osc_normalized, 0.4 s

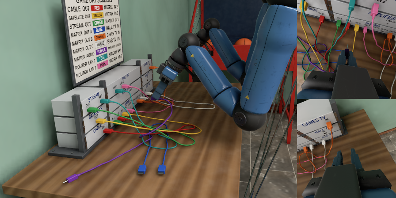R 486 -420 172, 67 -12 -73, -17 -98 0, 27. L 486 30 124, 54 4 -84, 5 -100 -1, 11. Base. Camera 165 1048 446, 31 -90 -30, -95 -31 -6

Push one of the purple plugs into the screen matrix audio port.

[0.000, 0.000, 0.000, 0.000, 0.000, 0.000, 0.43, 0.232, -0.461, 0.016, -0.007, 0.031, -0.060, 1.00, 0.000, 0.000, 0.000]
